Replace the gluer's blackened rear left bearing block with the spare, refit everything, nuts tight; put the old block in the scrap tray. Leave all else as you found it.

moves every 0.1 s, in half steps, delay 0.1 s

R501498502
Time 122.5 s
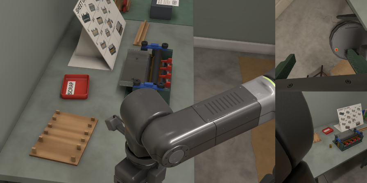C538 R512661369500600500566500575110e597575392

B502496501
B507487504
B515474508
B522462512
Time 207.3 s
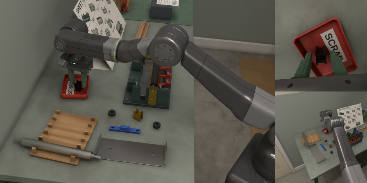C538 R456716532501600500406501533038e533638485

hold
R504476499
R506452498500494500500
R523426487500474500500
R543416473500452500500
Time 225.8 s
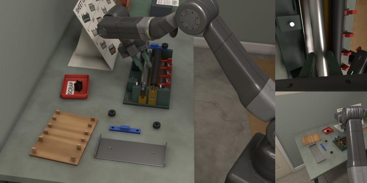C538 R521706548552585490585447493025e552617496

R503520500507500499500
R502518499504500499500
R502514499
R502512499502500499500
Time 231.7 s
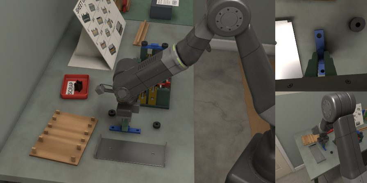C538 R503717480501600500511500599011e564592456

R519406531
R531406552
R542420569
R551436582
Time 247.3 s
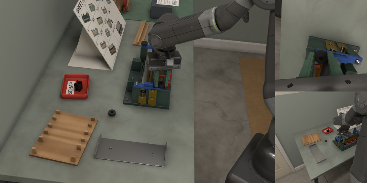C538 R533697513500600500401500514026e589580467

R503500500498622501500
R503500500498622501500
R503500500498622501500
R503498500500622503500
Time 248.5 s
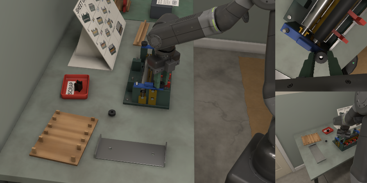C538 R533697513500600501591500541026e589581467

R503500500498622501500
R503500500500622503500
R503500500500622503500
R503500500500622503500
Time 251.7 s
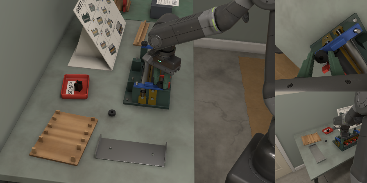C538 R533698513499600500410499543030e589580467

R501500502502378499500
R503498500502378499500
R503498500500378500500
R503500500500386500485
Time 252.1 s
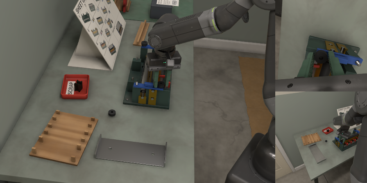C538 R533698513500600500410500457030e589581467

R503500500501428502500
R503498500500472500500
hold
hold
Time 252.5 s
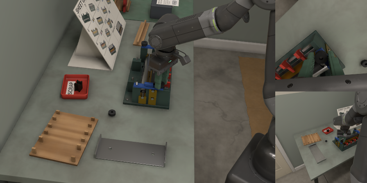C538 R533698513500600500437500422025e589581467

hold
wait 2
R501498502500550503500
R501498502500600503500
R501498502500622503500
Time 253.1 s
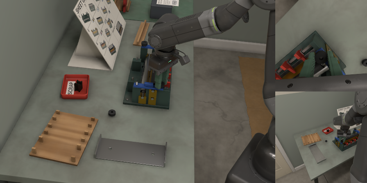C538 R533698513500600500414500449025e589581467

R501498502498622501500
R503498500498622501500
R504498502500624503500
R504498502501624502500
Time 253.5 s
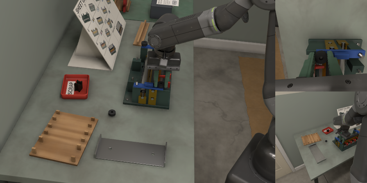C538 R533698513500600500403500524025e589581467

R504498502500622500500
R504498502500622500500
R504498502500622500500
R506498501500622500500
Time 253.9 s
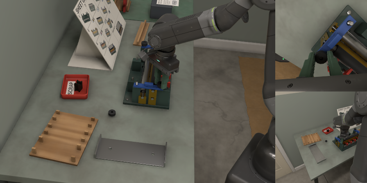C538 R533698513500600500459500591025e589581467

R506498501498622501500
R506498501498622501500
R504498499498624501500
R504498499498624501500
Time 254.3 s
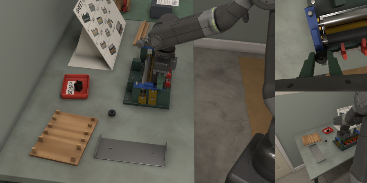C538 R533698513500600501545500589025e589581467

R504498499498622501500
R504498499498622501500
R504498499498622501500
R504498499497622503500
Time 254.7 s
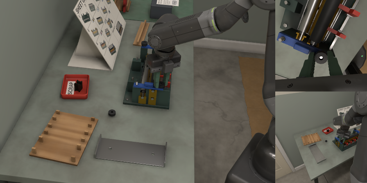C538 R533698513500600501598499520025e589581467

R503498497498622504500
R503498497500622503500
R503498497500622503500
R502498499500622503500
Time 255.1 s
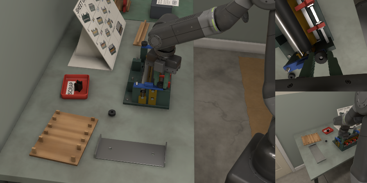C538 R533698513500600500577500436025e589581467

R502498499498622501500
R502498499498622501500
R502498499498614501510
R502498499498572501505
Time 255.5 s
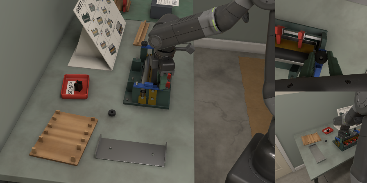C538 R533698513500600500498500400025e589581467

R503498500498528501500
hold
R503500500500492500500
R503500500500454500500
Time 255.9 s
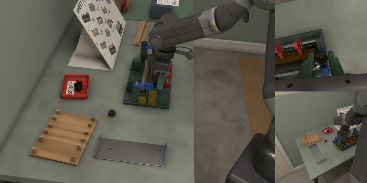C538 R533698513500600500477500403030e589581467

R503500500500412500500
R503498500500392500500
R503498500500388500500
R503498500500386500500
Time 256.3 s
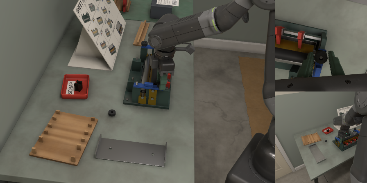C538 R533698513500600500539500408030e589581467

R503500500500386500500
R503500500501388502500
R503500500500388500500
R503498500500386500500
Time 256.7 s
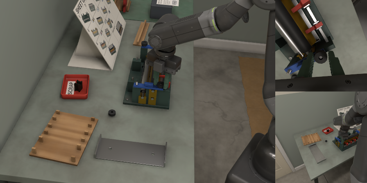C538 R533698513500600500597501476030e589581467

R501498502500386500500
R503498500502388499500
R503500500502388499500
R503500500500388500500
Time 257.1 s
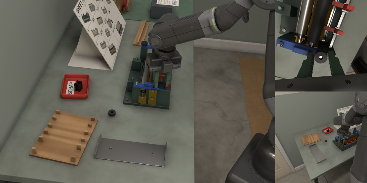C538 R533698513500600500588500547030e589581467

R503500500500388500500
R503498500500388500500
R503498500500394500485
R503498500501432502500
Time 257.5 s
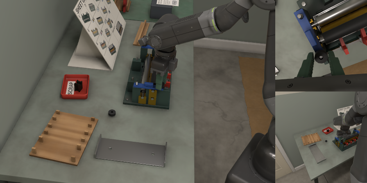C538 R533698513500600500517500599030e589581467

hold
R503500500500496500500
hold
hold
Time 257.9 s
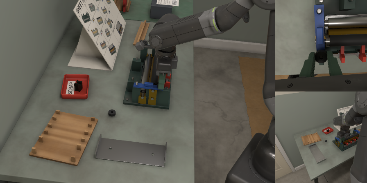C538 R533698513499600500506500600024e589581467

hold
hold
R503500500500550500500
R503500500500600500500
R503500500498620501500
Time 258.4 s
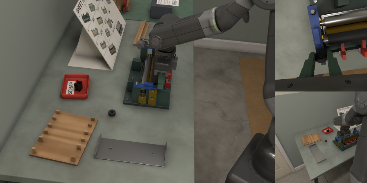C538 R533698513500600501550500587024e589581467

R503500500498622501500
R503500500498622501500
R503500500498622501500
R503500500498622501500
